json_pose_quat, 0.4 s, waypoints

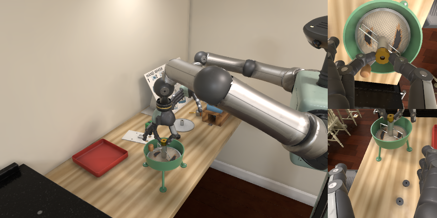R 576 -91 215, -12 87 -48, 99 11 -5, 126, tips 0 -75 145, 23 74 147, 0 74 147, -23 74 147. L 586 139 176, 1 1 -100, -100 8 -1, 19, tips 0 19 144, 23 -78 145, 0 -17 146, -23 -78 145. Camera 250 918 771, 35 -81 -47, -92 -39 -1
{"right": {"position": [0.576, -0.091, 0.215], "rotation": [0.391, -0.584, -0.633, -0.324], "gripper": 0.126, "thumb": [0.000, -0.075, 0.145], "index": [0.023, 0.074, 0.147], "middle": [0.000, 0.074, 0.147], "ring": [-0.023, 0.074, 0.147]}, "left": {"position": [0.586, 0.139, 0.176], "rotation": [0.005, -0.678, 0.735, 0.000], "gripper": 0.019, "thumb": [0.000, 0.019, 0.144], "index": [0.023, -0.078, 0.145], "middle": [0.000, -0.017, 0.146], "ring": [-0.023, -0.078, 0.145]}}

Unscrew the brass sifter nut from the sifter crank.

{"left": {"position": [0.585, 0.140, 0.178], "rotation": [0.002, -0.657, 0.754, 0.002], "gripper": 0.020, "thumb": [0.000, 0.020, 0.144], "middle": [0.000, -0.017, 0.147]}}
